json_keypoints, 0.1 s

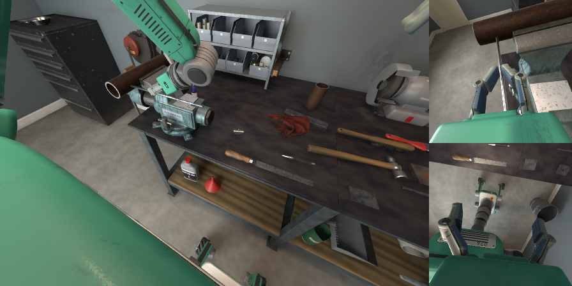R 400 -109 452, 0 0 -100, 0 -100 0, 116. L 422 450 231, -6 86 -51, 100 7 -1, 6. Camera 111 41 500, 57 33 -75, 50 -87 0
{"right": {"points": [400.1, -108.8, 571.6, 399.9, -41.1, 451.5, 399.9, -177.1, 451.8]}, "left": {"points": [429.0, 347.3, 292.5, 435.0, 451.1, 231.1, 408.7, 449.3, 231.2]}}

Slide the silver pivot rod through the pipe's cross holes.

{"right": {"points": [400.1, -109.2, 571.5, 400.0, -41.4, 451.4, 400.0, -177.4, 451.6]}, "left": {"points": [428.5, 353.1, 292.6, 434.1, 456.8, 231.2, 408.7, 455.2, 231.4]}}
